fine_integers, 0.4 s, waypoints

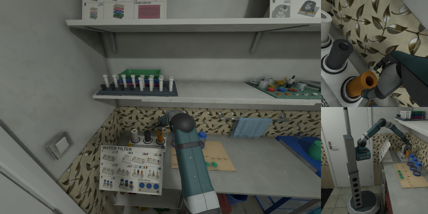R 730 -43 168, 0 0 -100, 100 -9 0, 42, tips 15 8 124, 15 85 125, 6 44 74. Base. Camera 28 149 847, 83 -23 -50, -27 -96 0
73037,-4333,16810,-23158,-21214,10,4177,1499,764,12432,1513,8517,12547,638,4366,7407,0,0,0

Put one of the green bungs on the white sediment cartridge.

70256,-6488,19385,-23560,-20778,-3,3482,1499,1265,12432,1513,8018,12547,640,4368,7420,3,-1,-1
